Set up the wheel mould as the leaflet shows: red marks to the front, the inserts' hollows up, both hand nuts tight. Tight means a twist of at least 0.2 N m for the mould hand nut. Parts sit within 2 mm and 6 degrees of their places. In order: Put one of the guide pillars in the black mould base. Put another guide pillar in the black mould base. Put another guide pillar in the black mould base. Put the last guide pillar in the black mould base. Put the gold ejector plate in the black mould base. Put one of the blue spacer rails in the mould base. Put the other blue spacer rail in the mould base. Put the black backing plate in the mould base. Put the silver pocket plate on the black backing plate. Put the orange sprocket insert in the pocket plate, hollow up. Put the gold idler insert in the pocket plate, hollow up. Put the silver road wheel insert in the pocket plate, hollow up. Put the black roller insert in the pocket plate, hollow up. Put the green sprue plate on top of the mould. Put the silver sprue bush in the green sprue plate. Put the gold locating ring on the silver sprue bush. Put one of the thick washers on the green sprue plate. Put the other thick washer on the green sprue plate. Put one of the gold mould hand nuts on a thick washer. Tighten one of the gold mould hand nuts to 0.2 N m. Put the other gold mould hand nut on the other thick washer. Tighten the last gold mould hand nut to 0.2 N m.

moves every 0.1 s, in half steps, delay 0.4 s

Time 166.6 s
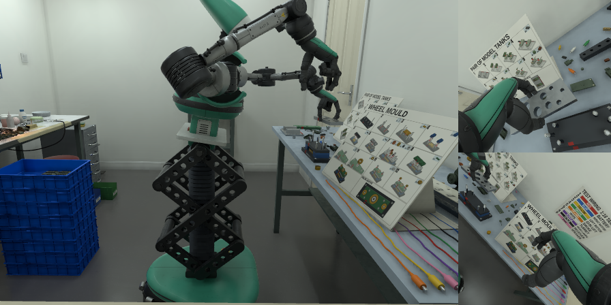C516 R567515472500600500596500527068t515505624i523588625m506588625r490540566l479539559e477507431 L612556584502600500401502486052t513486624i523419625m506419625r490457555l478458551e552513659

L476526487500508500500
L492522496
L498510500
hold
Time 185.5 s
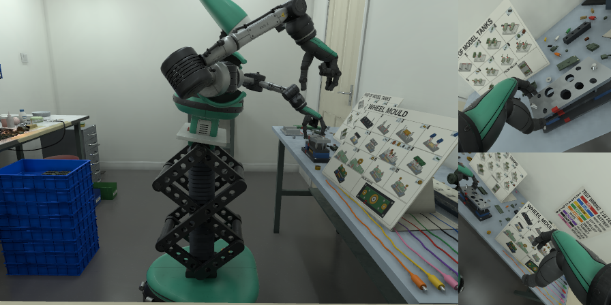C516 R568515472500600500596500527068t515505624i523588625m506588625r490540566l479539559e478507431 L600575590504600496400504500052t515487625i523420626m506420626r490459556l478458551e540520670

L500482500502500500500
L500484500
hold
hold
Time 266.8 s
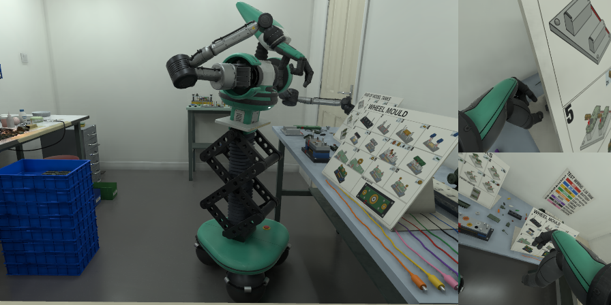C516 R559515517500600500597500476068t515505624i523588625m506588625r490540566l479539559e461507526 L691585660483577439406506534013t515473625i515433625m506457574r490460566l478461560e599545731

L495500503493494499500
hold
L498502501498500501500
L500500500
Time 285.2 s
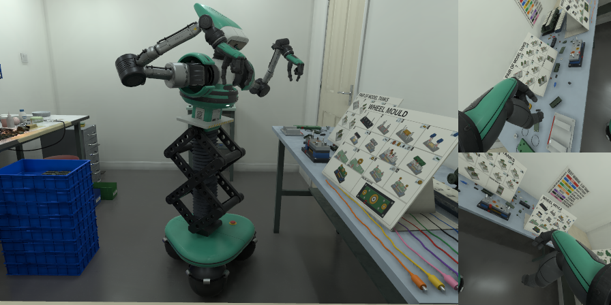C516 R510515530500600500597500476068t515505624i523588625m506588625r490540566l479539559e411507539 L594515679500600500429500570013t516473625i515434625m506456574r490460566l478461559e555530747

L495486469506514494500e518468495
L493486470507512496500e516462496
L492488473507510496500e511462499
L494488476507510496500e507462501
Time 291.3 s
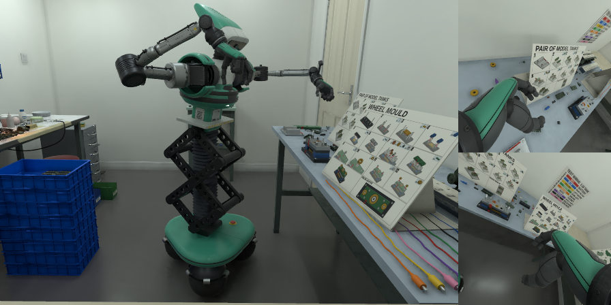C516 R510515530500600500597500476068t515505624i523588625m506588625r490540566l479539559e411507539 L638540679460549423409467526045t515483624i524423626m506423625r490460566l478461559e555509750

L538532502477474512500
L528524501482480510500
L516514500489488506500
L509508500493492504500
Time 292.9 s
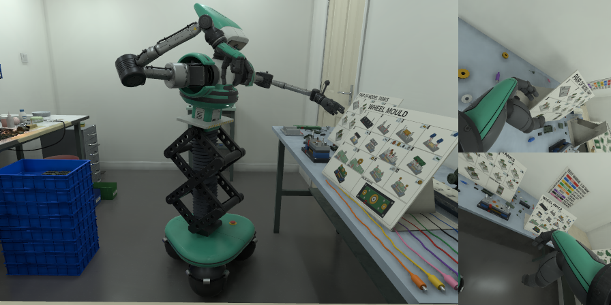C516 R509515530500600500597500476068t515505624i523588625m506588625r490540566l479539559e411507539 L659556677493506400412452503045t515483624i524423626m506423625r490460566l478461559e561523745

Le499516494
hold
L500498500
hold
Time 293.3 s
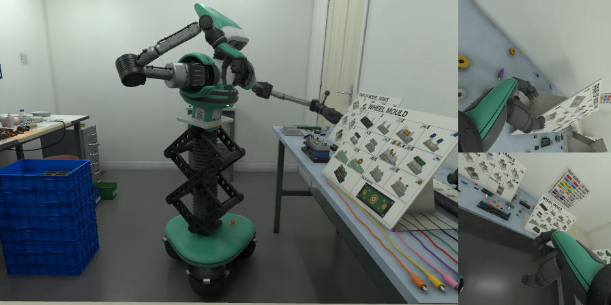C516 R510515530500600500597500476068t515505624i523588625m506588625r490540566l479539559e411507539 L662566673500500400413450500045t515483624i524423626m506423625r490460566l478461559e560536741

hold
L500500500
hold
hold
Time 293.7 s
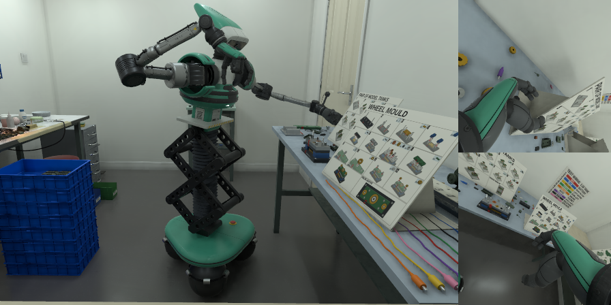C516 R510515530500600500597500476068t515505624i523588625m506588625r490540566l479539559e411507539 L662566672500500400413450500045t515483624i524423626m506423625r490460566l478461559e560537741

L499500485
L495500471e499514494
L494498464e498520492
L494500464e500518491
L496500463e502512492
L496498463
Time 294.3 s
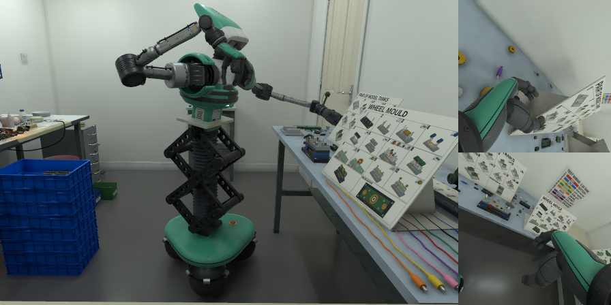C516 R510515530500600500597500476068t515505624i523588625m506588625r490540566l479539559e411507539 L661566669500500400413450500045t515483624i524423626m506423625r490460566l478461559e560538741

L497498465
L495500469
L497500481
hold
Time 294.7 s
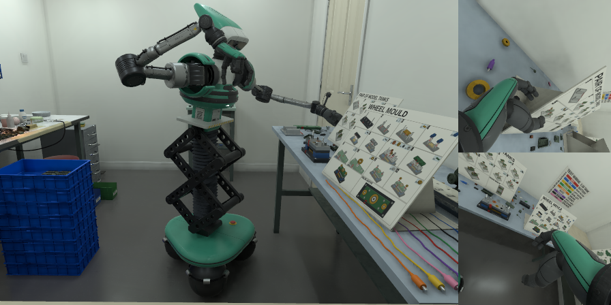C516 R510515530500600500597500476068t515505624i523588625m506588625r490540566l479539559e411507539 L660566661500500400413450500045t515483624i524423626m506423625r490460566l478461559e560541739

hold
hold
Lt500495500i500505500m500505500
hold
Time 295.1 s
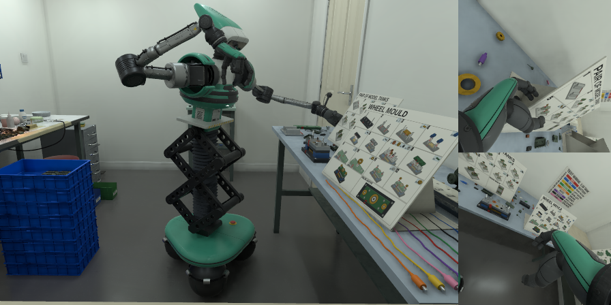C516 R510515530500600500597500476068t515505624i523588625m506588625r490540566l479539559e411507539 L659566657500500400413450500045t515483624i524423626m506423625r490460566l478461559e561541738

Li500506500m500505500
Lt500496500i500506500m500505500
Li500506500m500505500
Lt500497500i500506500m500505500
Lt500497500i500506500m500505500
Lt500497500i500506500m500505500
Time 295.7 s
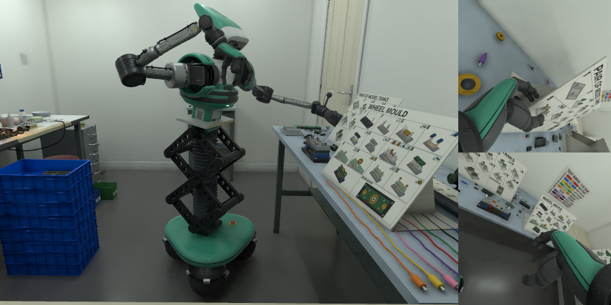C516 R510515530500600500597500476068t515505624i523588625m506588625r490540566l479539559e411507539 L660566657500500400413450500035t515479624i524429626m506429625r490460566l478461559e561541738

Lt499496500i500506500m500505500
Lt499496500i500506500m500505500
Lt500496500i500506500m500505500
Lt500496500i500506500m500505500
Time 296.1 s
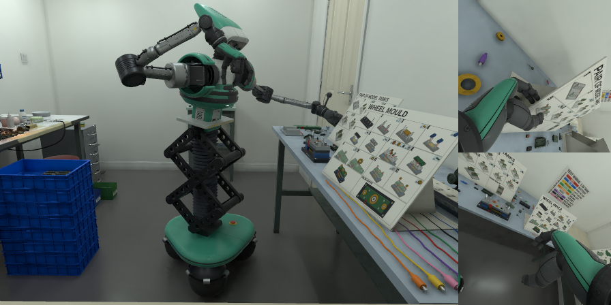C516 R510515530500600500597500476068t515505624i523588625m506588625r490540566l479539559e411507539 L660566657500500400413450500025t516475624i524436626m506435625r490460566l478461559e561541738

Lt500496500i500506500m500505500
Lt500496500i500505499m500505500
Lt500496500m500505500
Lt500496500m500505500
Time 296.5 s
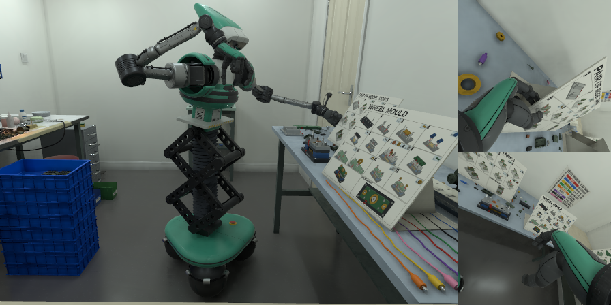C516 R510515530500600500597500476068t515505624i523588625m506588625r490540566l479539559e411507539 L660566657500500400413450500013t515471624i524443626m506441625r490460566l478461559e561541738

Lt500495500
Lt500495500
Lt500497499i499502500m500502499
Lt501492497i498504498m499505497r500499498l501500498
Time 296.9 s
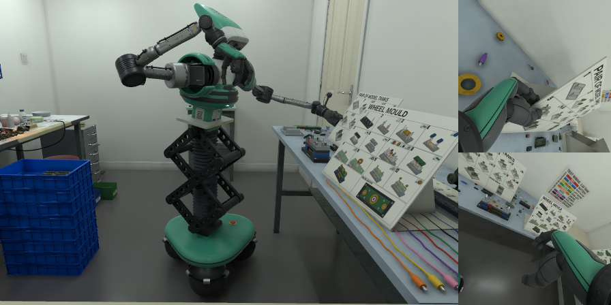C516 R510515530500600500597500476068t515505624i523588625m506588625r490540566l479539559e411507539 L660566657500500400413450500003t515466624i524449625m506447626r490460566l478461559e561541738

Lt501487495i498507497m499507496r500500497
Ll501500497
Lt501486496i499507498m500507497r500500497
Lr500500497l501500497
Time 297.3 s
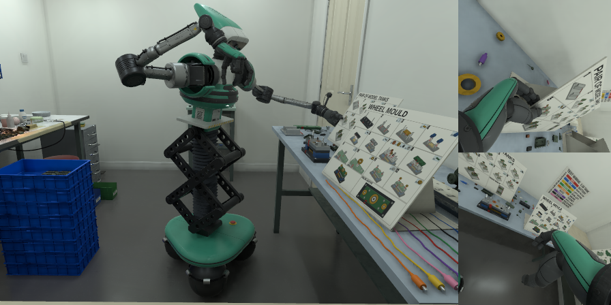C516 R510515530500600500597500476068t515505624i523588625m506588625r490540566l479539559e411507539 L659566657500500400413450500000t515464625i524448626m507449626r490460566l478461559e561541738

hold
Lt501487495r500500497l500500498
Lm498507496l500500498
L505498504
L513498511500502500500r500499498l500499498
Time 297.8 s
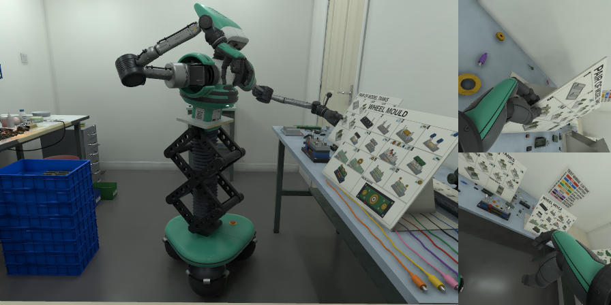C516 R510515530500600500597500476068t515505624i523588625m506588625r490540566l479539559e411507539 L659566657500500400413450500000t515463624i524450625m507450626r490460561l479461555e561541738

L517500516
L518500517500504500500
L519498519r500499499l500499499
L519500519500502500500
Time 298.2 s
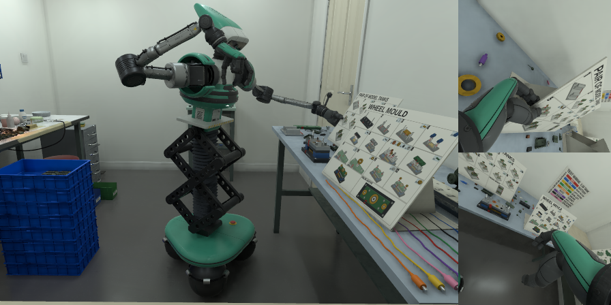C516 R510515530500600500597500476068t515505624i523588625m506588625r490540566l479539559e411507539 L661566658499500400413450501000t515463624i524450625m506450625r490460559l479461553e562541737

L518500517500502500500
L518500517500504500500m500506497r499499499l500499499
L518500517
L518500517500502500500
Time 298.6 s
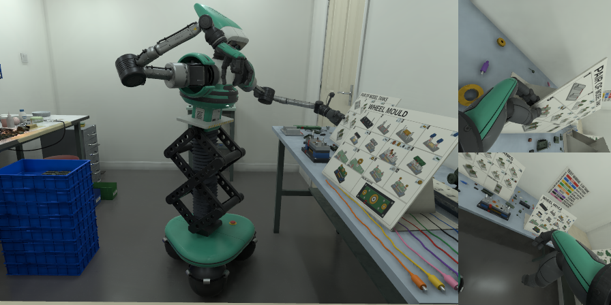C516 R510515530500600500597500476068t515505624i523588625m506588625r490540566l479539559e411507539 L665566662497500400413450502000t515464624i524450625m506450625r490459557l478459551e564543734

L514500513500502500500
L507500505
hold
hold
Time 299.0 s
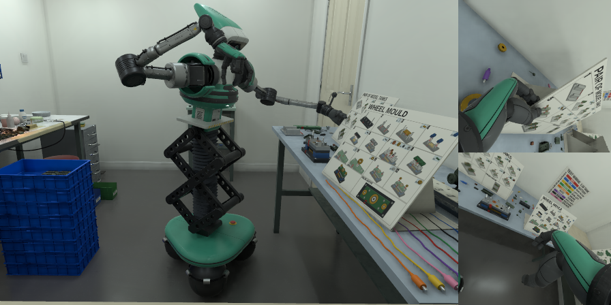C516 R510515530500600500597500476068t515505624i523588625m506588625r490540566l479539559e411507539 L669566666495500400413450504000t515464624i524450625m506450625r490458556l478458551e567544730

Lt501489497i498505498m500504498r500499500
Lt500496499i499502499m500502499
Lt500501500i500499500m500499500r500501500
Lt500501500i500499500r500501500
Lt500502500i500498500m500498500
Lt500502500i500497500m500497500
Lt500505500i500493500m500493500r500500501l500501501
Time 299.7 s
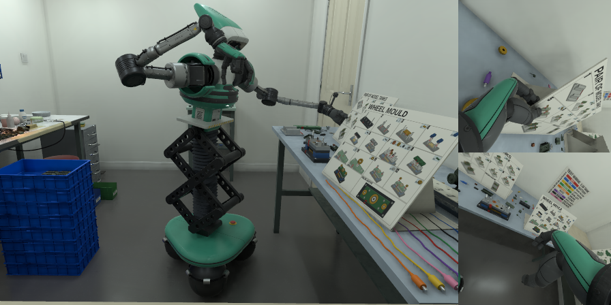C516 R510515530500600500597500476068t515505624i523588625m506588625r490540566l479539559e411507539 L670566667494500400413450505000t515464624i524450625m506450625r490457556l478458551e568544729

Lt500510500i500487500m500486500r500502503l501503503
Lt500514500i500485500m500482500r500501506l500501504
Lt500516500i500482500m500481500l501501503
Lt500510500i500486500r500500503l501500506
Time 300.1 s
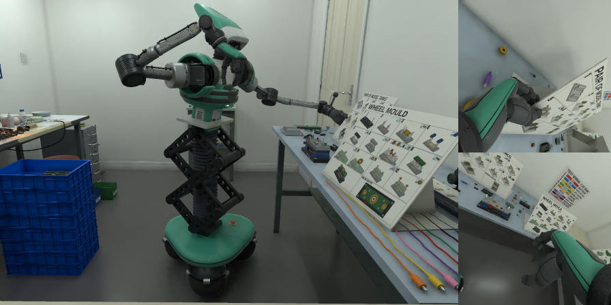C516 R510515530500600500597500476068t515505624i523588625m506588625r490540566l479539559e411507539 L670566667494500400413450505007t515468625i524446625m506446625r490458556l478458551e568544729

Lt500504500i500492500m500494500r500500502l501501504
Lt500499500i500497500r500500502l500500504
Lr500500502
Lr500500502
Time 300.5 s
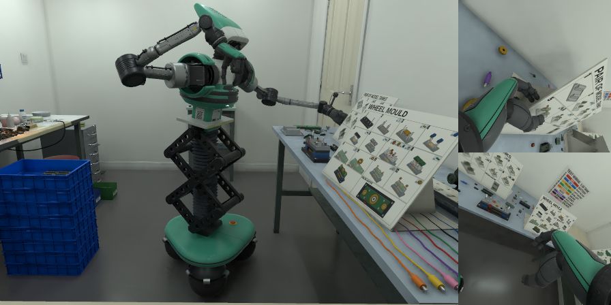C516 R510515530500600500597500476068t515505624i523588625m506588625r490540566l479539559e411507539 L670566667494500400413450505044t515484625i524426625m506425625r490459562l479461556e568544729

Lr500500502
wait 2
L501498518
L500498534
L500500543
L499500541
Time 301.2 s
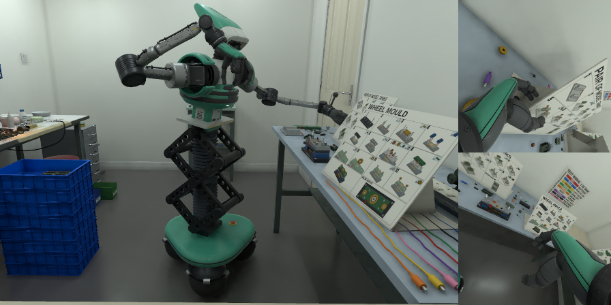C516 R510515530500600500597500476068t515505624i523588625m506588625r490540566l479539559e411507539 L670566667494500400413450505045t515483625i524423625m506423625r490460566l478461560e568544729

L500500538
L501500531
L501498518
hold
